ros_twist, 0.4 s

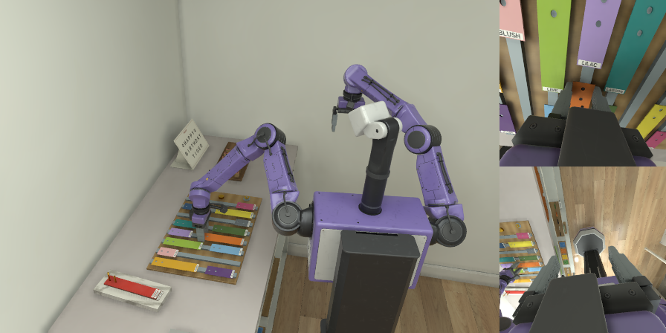R 489 30 1268, 0 0 -100, 0 -100 0, 94. L 259 570 879, 0 0 -100, 99 -12 0, 39. Base. Camera -972 280 1998, 84 7 -54, 9 -100 1

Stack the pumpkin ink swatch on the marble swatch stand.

right_twist: {linear: {x: 0.000, y: 0.000, z: 0.000}, angular: {x: 0.00, y: 0.00, z: 0.00}}
right_gripper: {position: 0.094}
left_twist: {linear: {x: -0.064, y: 0.065, z: 0.128}, angular: {x: 0.00, y: 0.00, z: -0.02}}
left_gripper: {position: 0.033}
cmd_vel: {linear: {x: 0.000, y: 0.000}, angular: {z: 0.000}}
